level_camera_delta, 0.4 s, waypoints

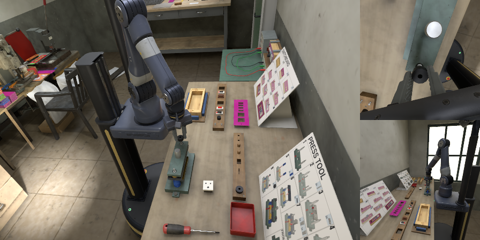R -80 688 738, 0 100 -1, -92 0 -38, 29. Base. Camera 1680, -7 62 78, 99 12 0

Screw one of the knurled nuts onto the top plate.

R501507499500500500471
